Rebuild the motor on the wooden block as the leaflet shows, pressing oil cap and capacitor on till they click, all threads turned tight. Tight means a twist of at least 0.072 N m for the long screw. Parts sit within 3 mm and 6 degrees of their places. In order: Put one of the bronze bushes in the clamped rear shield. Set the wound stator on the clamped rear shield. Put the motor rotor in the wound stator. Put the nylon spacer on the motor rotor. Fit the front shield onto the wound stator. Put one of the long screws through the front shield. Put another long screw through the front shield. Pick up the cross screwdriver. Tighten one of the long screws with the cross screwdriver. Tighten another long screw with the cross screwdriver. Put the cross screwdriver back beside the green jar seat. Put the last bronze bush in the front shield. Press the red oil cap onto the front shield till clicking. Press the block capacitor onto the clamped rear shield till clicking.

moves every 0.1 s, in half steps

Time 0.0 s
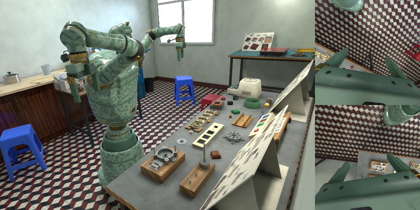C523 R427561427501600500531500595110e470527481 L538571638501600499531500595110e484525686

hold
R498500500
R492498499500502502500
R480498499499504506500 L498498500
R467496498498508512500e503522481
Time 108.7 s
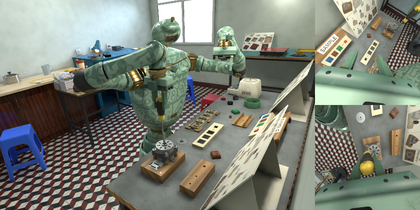C523 R495581435501600500583499444032e426546435 L577564495480574436405500531056e621581559

R500498502
R500498502500498500500
hold
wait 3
R498502500500498500500
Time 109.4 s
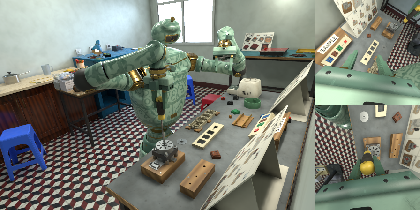C523 R495581435500600500586500449032e426546435 L577564495480574436405500531056e621581559

R498506500
R498510500500498500500
R500512500500504500500
R498510500498528500500
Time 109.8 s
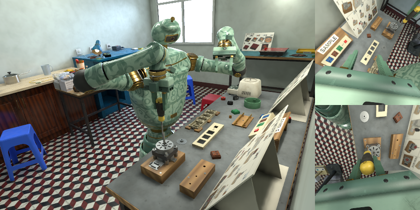C523 R495583435501600500587500450032e426547435 L577564495480574436405500531056e621581559

R500510500500558500500
R500510498500586500500
R500510498500606498500
R498510500500616498500
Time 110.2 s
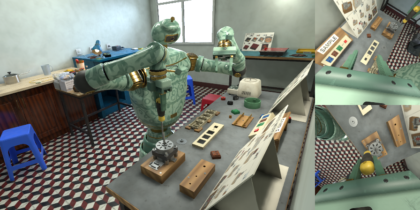C523 R495583435500600500545500411032e426548434 L577564495480574436405500531056e621581559

R498510500500618498500e500510498
R500510500500618500500e500506498
R500510500500618500500e502506498
R500510500500616500500
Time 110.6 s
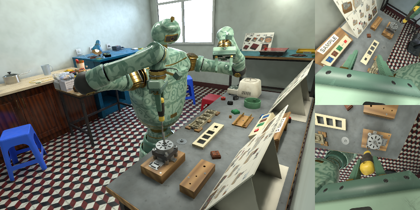C523 R495583435500600500462500408032e427549434 L577564495480574436405500531056e621581559

R500510498500618498500 L500498500
R498510498500618498500
R498510500500618498500
R500510500500618498500
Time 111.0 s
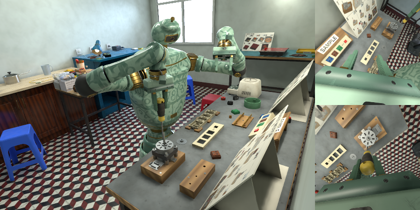C523 R495583435500600499409500458032e427551433 L577564496480574436405500531056e621581559

R500510498500618500500
R500510498500618500500
R500510498500618498500e500510498
R500510500500618498500e500508498
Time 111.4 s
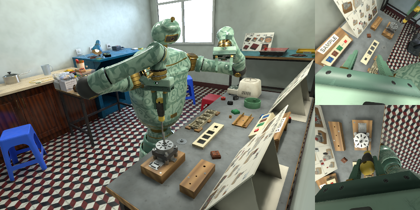C523 R495583435500600499414500551032e428553432 L577564495480574436405500531056e621581559

R500510500500616498500e500510498
R500510498500616498500
R500510498502618498500
R500510498502618498500
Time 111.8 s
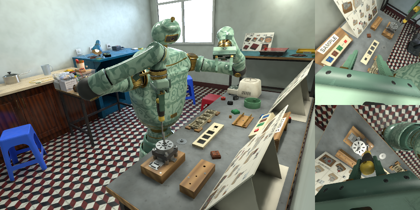C523 R495583435500600499483501598032e429554431 L577564495480574436405500531056e621581559

R500510500500614498500
R500510500500598498500
R500510500502576498500
R500510498502544498500
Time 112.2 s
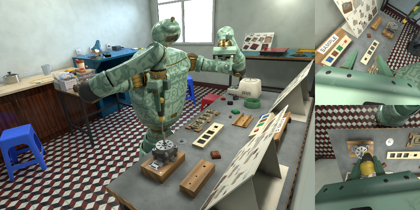C523 R495583435500600499550501586032e430556431 L577564496480574436405500531056e621581559

hold
R500510500502504500500
hold
hold
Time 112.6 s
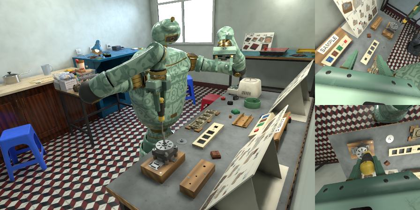C523 R495583435500600499557501582032e430557431 L577564495480574436405500531056e621581559

R500502500502494500500
R500492500502484500500
R500492500502462500500
R500494502500440500500
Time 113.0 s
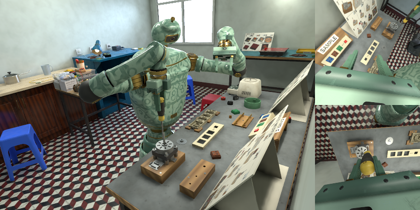C523 R495582435500600500545500589032e430556431 L577564495480574436405500531056e621581559

R498496502500416500500
R498498500500396500500
R500498500500388500500
R500498500498386502500
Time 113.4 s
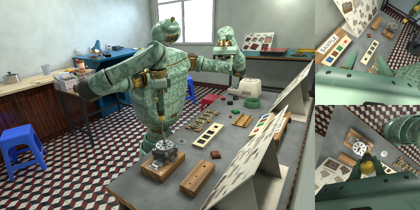C523 R495582435500600500475500597032e429554431 L577564495480574436405500531056e621581559

R500498500498386502500
R498500502500386500500
R498500502500386500500
R498498500500386502500
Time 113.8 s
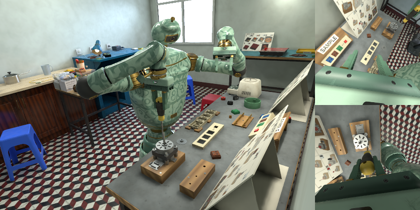C523 R495582435500600499411500546032e428552432 L577564495480574436405500531056e621581559

R500498500500386502500e493482507
R500498500500386500500
R498498500500386500500
R498498500500384500500
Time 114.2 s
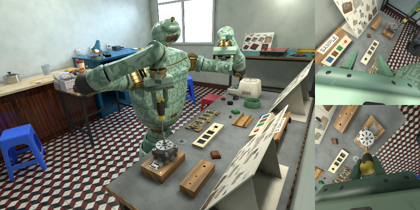C523 R495582435500600499406500465032e427549433 L577564495480574436405500531056e621581559

R500498500500384502500
R500498502500386502500
R498500502500386502500
R498500500500386500500
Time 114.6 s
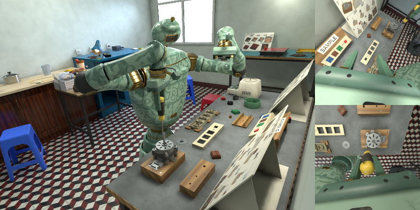C523 R495582435500600499465499406032e427548434 L577564495480574436405500531056e621581559

R498498500502386500500
R500498500502386502500
R500498500500386502500
R500498502500388500500
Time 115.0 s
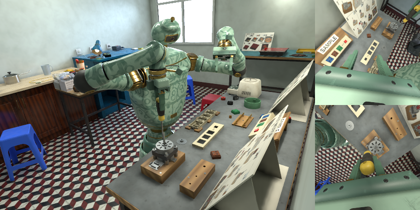C523 R495582435500600500546500411032e426547434 L577564495480574436405500531056e621581559

R498498502500402500500
R498498500500424502500
R500500500500458502500
hold
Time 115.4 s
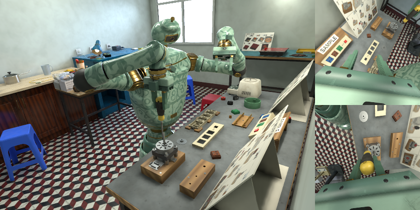C523 R495582435500600500586500449032e426546435 L577564495480574436405500531056e621581559

hold
hold
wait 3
R498498502500498498500
R498500502500496498500
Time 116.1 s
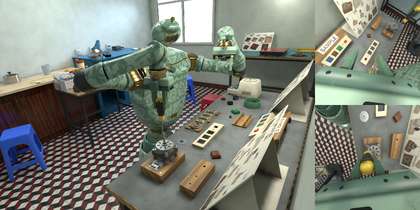C523 R495582435501600500586500450032e426546435 L577564495480574436405500531056e621581559

R498506502
R500512502500504500500
R500510500500528500500
R500506500500556500500e498500500
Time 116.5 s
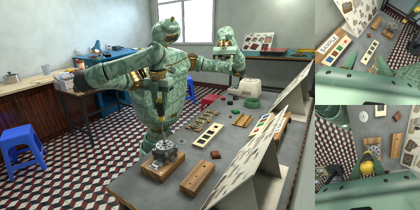C523 R495583435501600500583499444032e426547435 L577564496480574436405500531056e621581559

R500506500500586500500
R498506500500606498500
R498506500500616498500
R498508500500618498500
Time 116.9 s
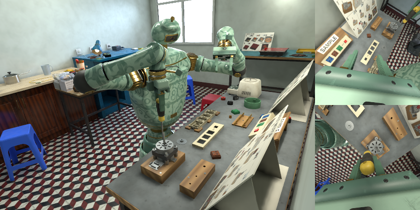C523 R495583435501600500525499403032e426548434 L577564495480574436405500531056e621581559

R500508500500618500500
R500508500500618500500e500506498
R500508498500618500500e498506498
R498508498500618498500e498510498
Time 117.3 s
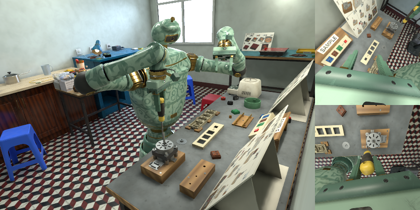C523 R495583435500600499443500418032e426549434 L577564495480574436405500531056e621581559

R498508500500618498500
R500508500500618498500
R500508500502618500500
R500508500502618500500
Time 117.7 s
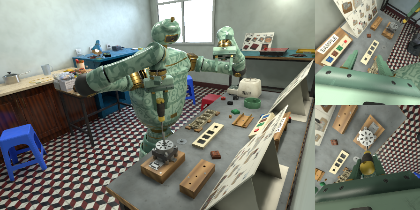C523 R495583435500600499401500489032e427551433 L577564495480574436405500531056e621581559

R500508500500618498500
R500508500500618498500
R500508500502618498500e500510498
R500508500502618498500e496510499
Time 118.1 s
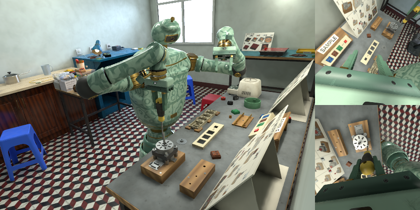C523 R495583435500600499427501568032e428552432 L577564495480574436405500531056e621581559

R500508500502618498500e498510498
R500508500502618498500
R500508500502618498500
R500508500502614498500
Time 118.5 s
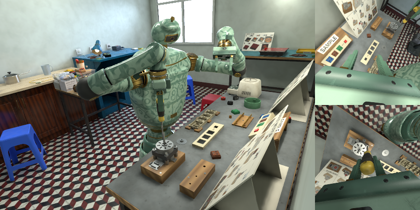C523 R495583435500600499504501600032e428554432 L577564495480574436405500531056e621581559

R500508500502598498500
R500508500502578498500
R500508500502544498500
hold
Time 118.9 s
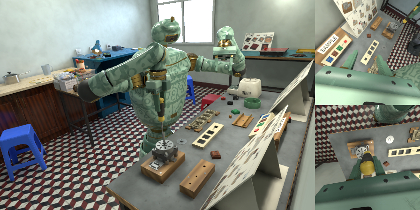C523 R495583435500600499556501583032e429556431 L577564495480574436405500531056e621581559

hold
hold
R500498500502496500500
R500492500502486500500
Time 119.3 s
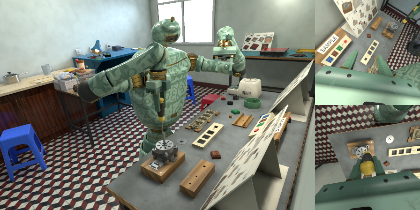C523 R495583435500600500555500584032e429556431 L577564495480574436405500531056e621581559

R500490500502464500500
R498492502500440500500
R498496502500414500500
R500498500500396500500
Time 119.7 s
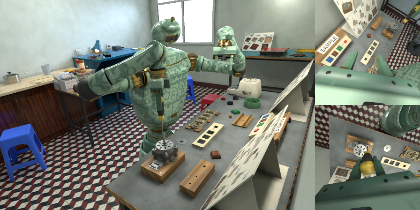C523 R495582435500600500507500600032e429554431 L577564495480574436405500531056e621581559

R500500500500388502500
R498498500498386502500
R498498500498386500500
R500498502500386500500
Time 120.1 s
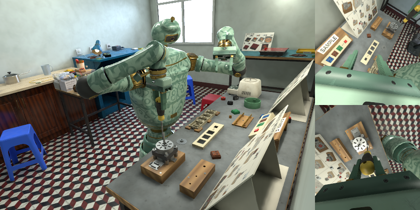C523 R495582435500600499438500579032e428552432 L577564495480574436405500531056e621581559

R500498502500384502500
R500498500500384502500
R498498500500386500500
R498500500500386500500e489488508
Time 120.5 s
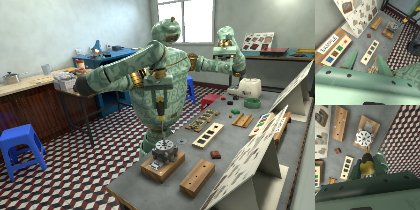C523 R495582435500600500400500495032e427551433 L577564495480574436405500531056e621581559

R498500500500386500500
R500498502500386500500
R500498502500386500500
R500498500500386502500
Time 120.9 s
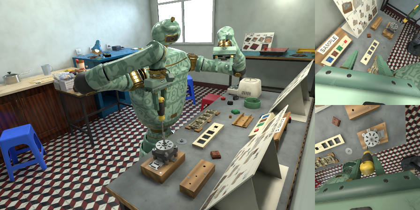C523 R495582435501600500437500422032e426549434 L577564495480574436405500531056e621581559

R498498500500386502500
R498498500500386500500
R498498502500384500500
R500498500500384500500
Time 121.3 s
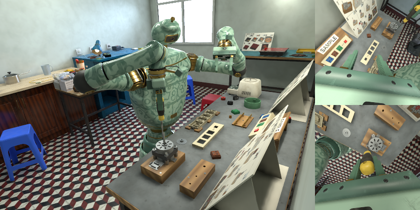C523 R495582435501600500517500401032e426547434 L577564495480574436405500531056e621581559

R500500500500384502500
R500500502500390502500e499488504
R498498502500406500500
R498498500500426500500
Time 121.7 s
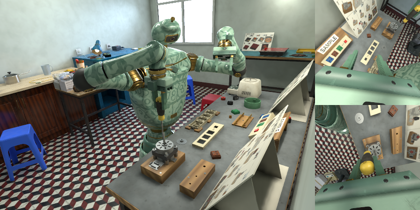C523 R495582435501600500575499434032e425546435 L577564495480574436405500531056e621581559

R498498500500458500500
R500498500500484500500
hold
hold
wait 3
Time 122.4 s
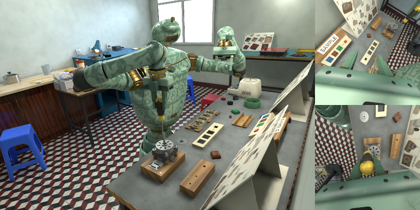C523 R495582435501600500586499450032e425546435 L577564495480574436405500531056e621581559

R500500502498498502500
R500502502
R500508502
R500512502500504500500
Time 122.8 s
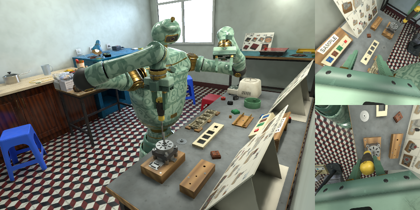C523 R495583435500600500587500450032e426546435 L577564495480574436405500531056e621581559

R500510500500528500500
R500506500500556500500
R500506498500586500500
R498506500500606498500
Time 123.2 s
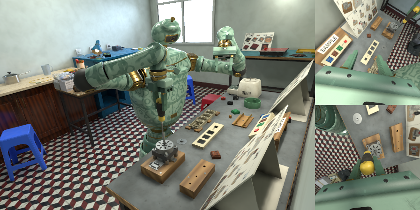C523 R496583435500600500563500422032e426546435 L577564495480574436405500531056e621581559

R498506500498616498500
R498506500498616498500e500502500
R500508498500618500500
R500508498500618500500
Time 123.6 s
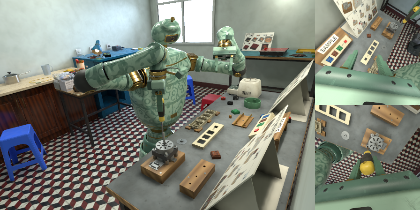C523 R495583435500600499483500401032e426547434 L577564495480574436405500531056e621581559

R500508500500618500500
R498508500498618498500
R498508500498618498500
R498508498500618498500
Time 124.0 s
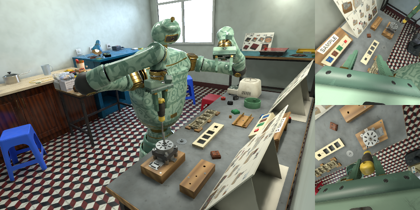C523 R495583435500600499414499449032e427549433 L577564495480574436405500531056e621581559

R500508498500618498500
R500508498500618498500
R500508500500618498500e500508498
R498508500500618498500e496504501
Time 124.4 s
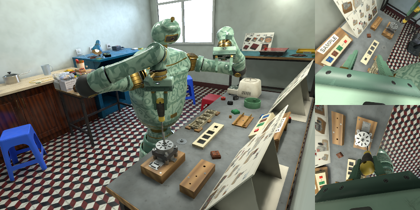C523 R495583435500600499405500531032e428551433 L577564495480574436405500531056e621581559

R498508500500618498500e500510498
R500508500500616500500e503512495
R500508498500618500500
R498508500500618498500
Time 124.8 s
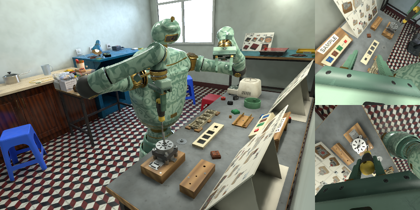C523 R495583435499600499461500592032e428552432 L577564495480574436405500531056e621581559

R498508500500618498500
R500508500500614498500
R500508500502600498500
R500508500502578498500
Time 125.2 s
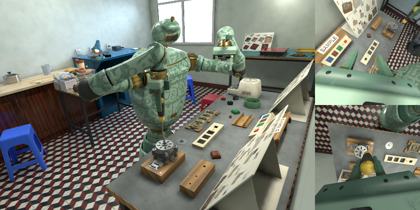C523 R495583435499600499539501592032e429555431 L577564495480574436405500531056e621581559

R498508500502544498500
R500508500502516500500
hold
hold
